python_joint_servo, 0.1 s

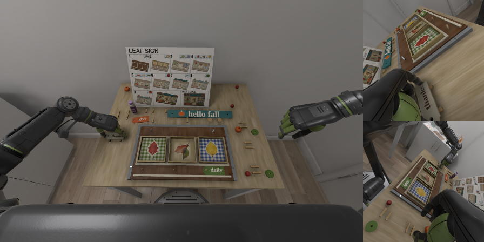R joints 68 94 -72 112 126 -76 -77, 309 -361 997, -1 0 -100, 1 100 0, 18, tips 15 23 124, 16 70 126, 6 43 74, -10 40 66, -21 39 59. L joints 29 59 -40 85 102 -75 -84, 406 322 818, -1 -1 -100, 1 100 -1, 58, tips 15 3 125, 15 -96 126, 7 -44 70, -10 -40 62, -21 -39 56. Torso joints 450. Base. Head 0 56. Camera 93 0 1407, 56 0 -83, 0 -100 0
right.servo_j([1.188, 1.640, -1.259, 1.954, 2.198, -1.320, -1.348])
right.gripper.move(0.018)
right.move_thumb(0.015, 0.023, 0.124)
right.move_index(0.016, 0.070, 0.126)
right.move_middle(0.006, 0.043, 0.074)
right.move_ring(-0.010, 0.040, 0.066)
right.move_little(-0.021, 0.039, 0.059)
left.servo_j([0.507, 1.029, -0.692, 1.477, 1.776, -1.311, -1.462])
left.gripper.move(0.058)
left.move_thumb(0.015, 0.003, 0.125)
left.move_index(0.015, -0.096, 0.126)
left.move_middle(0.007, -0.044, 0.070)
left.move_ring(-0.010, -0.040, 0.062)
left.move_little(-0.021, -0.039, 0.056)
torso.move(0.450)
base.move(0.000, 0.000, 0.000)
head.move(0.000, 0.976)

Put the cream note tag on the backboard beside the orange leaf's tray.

right.move_index(0.015, 0.070, 0.125)
right.move_ring(-0.010, 0.040, 0.065)
left.servo_j([0.521, 1.052, -0.679, 1.514, 1.788, -1.331, -1.429])
left.gripper.move(0.043)
left.move_thumb(0.015, -0.005, 0.126)
left.move_index(0.015, -0.088, 0.127)
left.move_middle(0.007, -0.044, 0.067)
left.move_ring(-0.010, -0.040, 0.059)
left.move_little(-0.021, -0.039, 0.054)
head.move(0.002, 0.977)
